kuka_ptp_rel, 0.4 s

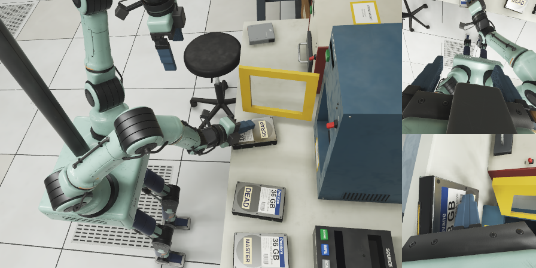R joints -30 51 -1 119 -2 -46 68, 442 161 38, 69 59 -42, 31 28 91, 0. L joints -40 5 -1 72 -20 111 33, 275 111 422, 0 0 -100, 0 -100 0, 94. Torso joints 335. Camera 518 -506 981, -21 54 -82, 98 13 -16

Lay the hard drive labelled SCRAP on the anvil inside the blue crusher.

R: PTP_REL {A1 -1.94, A2 0.39, A3 1.78, A4 3.01, A5 0.08, A6 -2.10, A7 -1.23}
L: PTP_REL {A1 0.01, A2 0.06, A3 -0.01, A4 -0.06, A5 0.00, A6 0.00, A7 -0.02}
